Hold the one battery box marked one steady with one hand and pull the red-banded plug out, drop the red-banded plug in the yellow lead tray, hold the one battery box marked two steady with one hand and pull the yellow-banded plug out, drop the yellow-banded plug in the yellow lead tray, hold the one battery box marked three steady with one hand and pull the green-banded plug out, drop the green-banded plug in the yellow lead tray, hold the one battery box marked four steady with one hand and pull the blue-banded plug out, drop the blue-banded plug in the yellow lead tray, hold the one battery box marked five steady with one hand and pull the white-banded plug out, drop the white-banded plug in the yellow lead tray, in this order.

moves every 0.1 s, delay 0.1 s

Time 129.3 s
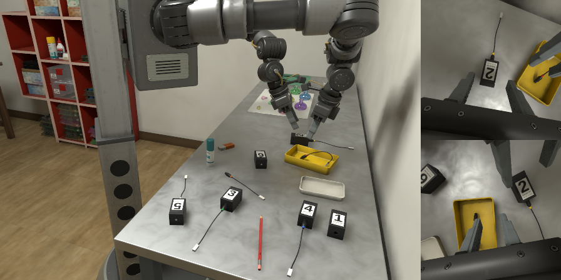C525 R585607495478597513544498590034e576506442 L577609515549587488475500403060e531526580

R524511543497485494500 L500507500
R517515530498488495500
R509515516498493497500e499515528
R504509506499497498500
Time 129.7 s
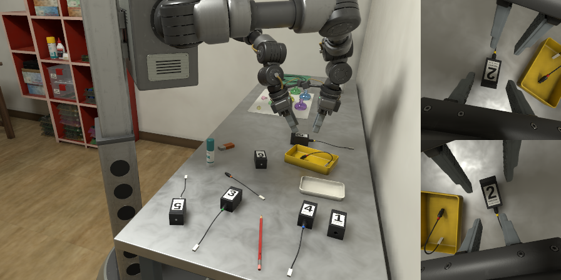C525 R594611510482598505526500597034e576510462 L578611515549587488475500403060e531528580

hold
hold
hold
hold
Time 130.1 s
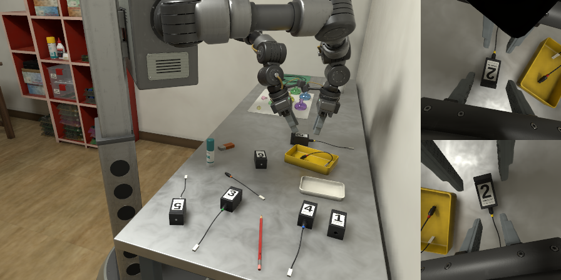C525 R594613511483598504525500597034e576511463 L578611515548587488475500403060e531527580

hold
R498509500 L501508500
R497517501 L503517499
R495524501 L503524499
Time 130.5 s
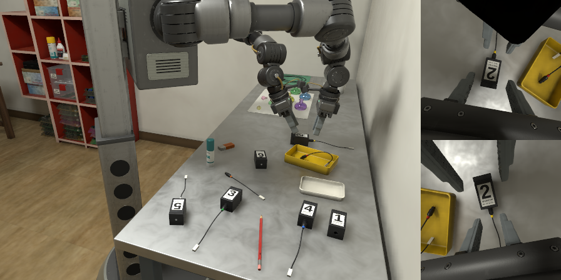C525 R593616511483598504525500597034e576513463 L578614515548587488475500403060e531530579

R497524502 L504524499e498514495
R497521501 L503520499e498511496
R497516501 L502515499e498510498
L500508500e499505499
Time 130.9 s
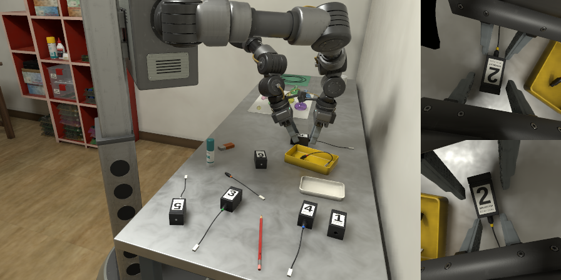C525 R592624511483598504525500597034e575519465 L579622515548587488475500403060e530535578

R499503500
R500500500
L500500500
hold
R500500500500500500466 L500500500500500500460
L500500500500500500460
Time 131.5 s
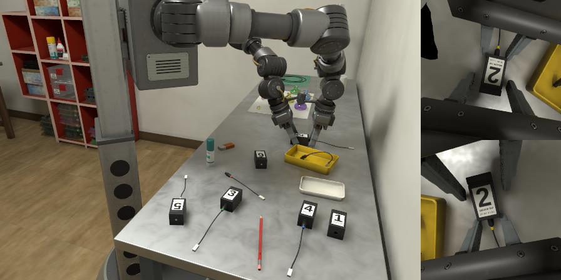C525 R592624511483598504525500597034e575520465 L579623515549587488475500403060e530535577

L500500500500500500460
L500500500500500500460
L499500500500500500465
hold
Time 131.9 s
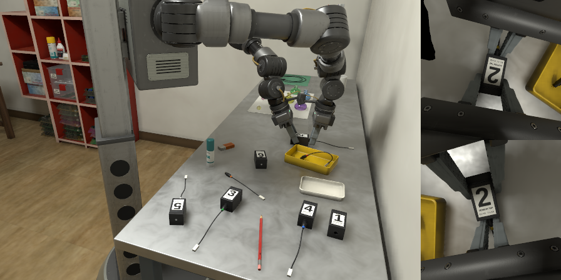C525 R592624511483598504525500597009e575520465 L579623515549587488475500403035e530535577

R501500500
R503500499
R506499498
R511499497
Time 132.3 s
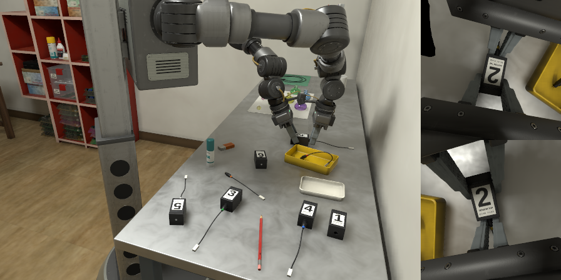C525 R593624511483598504525500597009e575520465 L580623515549586488475500403035e530535577

R514499496
R516500495e499507502
R510500497
R505500499
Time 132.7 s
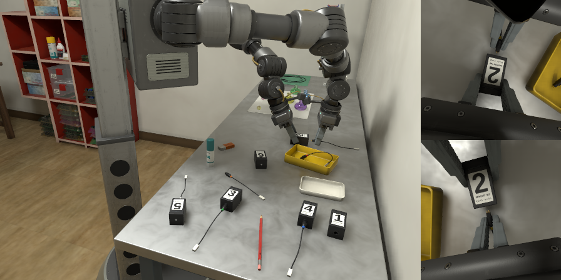C525 R598625510483598504525500597009e575522466 L579623515549587488475500403035e530535577

hold
hold
hold
R500492500 L500500500500500500525
R500483500
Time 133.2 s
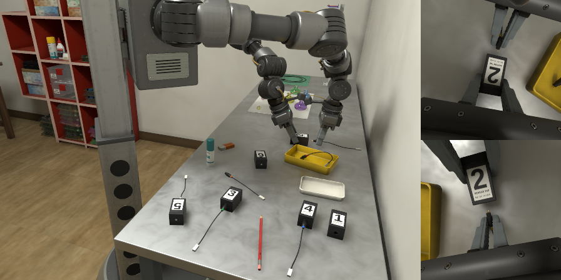C525 R598624510483598504525500597009e575522466 L579623515549587488475500403035e530535577

R500473500500501501500
R499468500501502502500 L500498500
R500464499501504502500 L500489500
R499462499501506502500 L500480500500501500500
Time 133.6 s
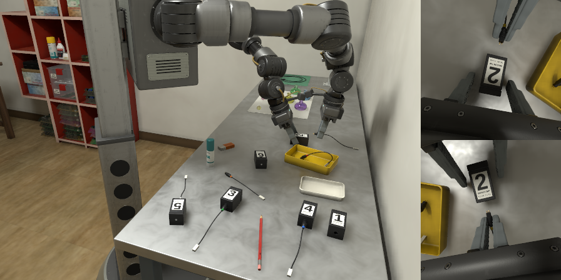C525 R598614510482598505527500596009e576514463 L579623515548587488475500403060e530534578

R498462497501507503500 L500474500501506501500
R497462495502507503500 L498475500503511503500
R494465489502507503500 L497478502504516504500
R491467484502507503500 L496482502505518505500e503475505
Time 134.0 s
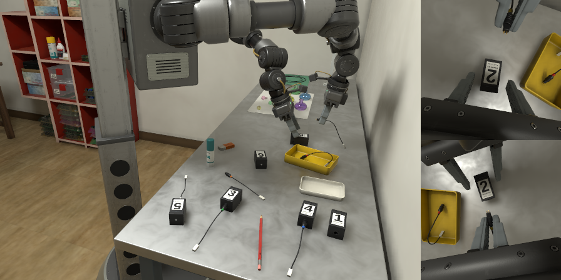C525 R597599509480598509535499594009e576505455 L579613515545588485466502406060e531527580

R489472478501507503500 L494485504504519505500
R487477474501507503500 L492487504504519505500
R484484470501507504500 L490489506503519504500
R483489468501507504500e495493456 L489490507503520504500
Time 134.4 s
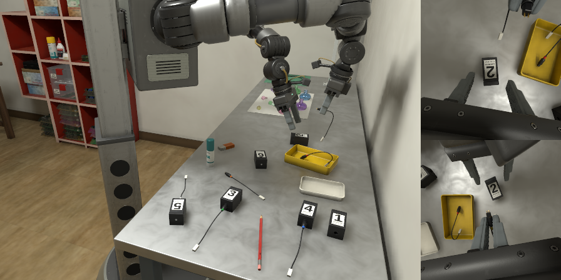C525 R593589500478597513544498590009e576501440 L576608516535591480443504418060e532519584

R483494466501507504500 L488492507502520503500
R483497467501506503500 L487493507501520503500
R483498467501506503500 L487495508501519503500
R483497468501506503500 L487495508501520503500
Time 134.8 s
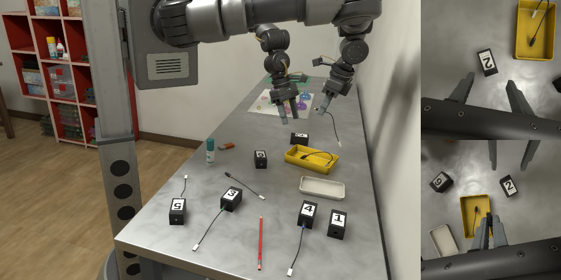C525 R587587487475595516552499585009e573500424 L572605519526593474424503436060e531515589

R485497471501506503500 L487497508500519503500
R487498475501505503500 L487498507499518502500
R490499481501504502500 L489498506499515501500e498492510
R493499486501503502500 L492499505499511501500e499493507
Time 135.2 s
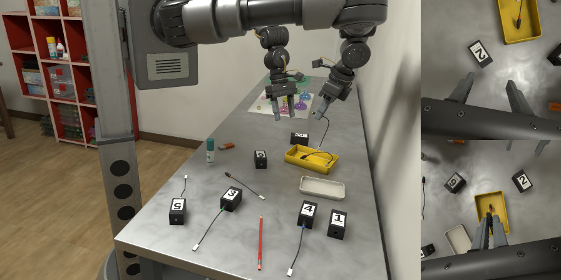C525 R581586476473594520558500581009e569501411 L567604522516594469410501456060e530513594

R495499492 L496499503500507501500e500496503
hold
hold
hold
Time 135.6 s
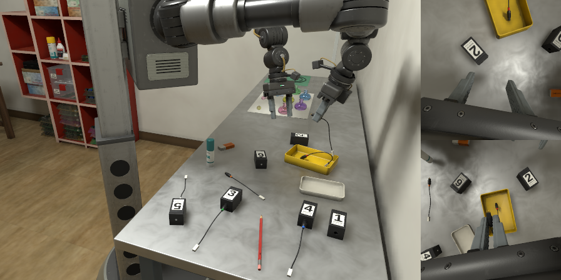C525 R580586473472594521560500580009e567502409 L565603523512594468407500464060e530512594

hold
hold
hold
hold
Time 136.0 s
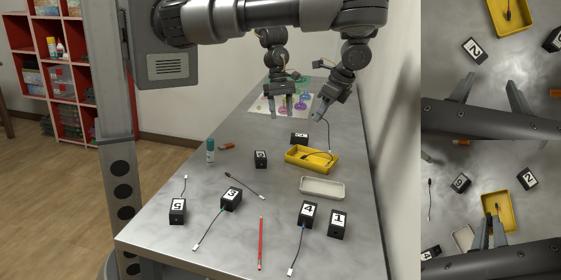C525 R580586473472594521560500580009e567502409 L565603523512594468407500464060e530512594

hold
hold
hold
R500500500
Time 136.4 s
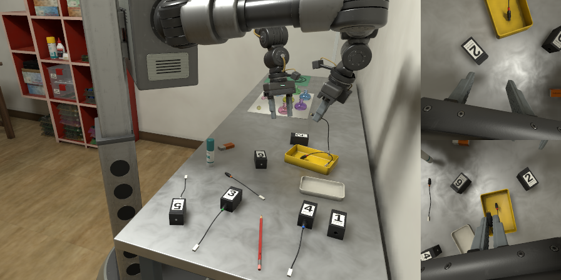C525 R580586473472594521560500580009e567502409 L565603523512594468407500464060e530512594

hold
hold
hold
R500514501
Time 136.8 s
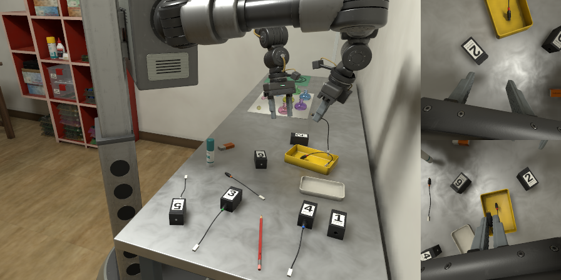C525 R580586473472594521560500580009e567502409 L565603523512594468407500464060e530512594

R499530501
R497543502e505521507
R495546504500501499500
R491547507
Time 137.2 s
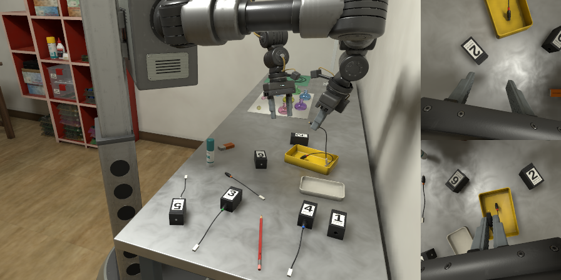C525 R579597474472594521560500580009e569509411 L565603523512594468407500464060e530512594

R488545508
R489539508
R492531506
R496518504
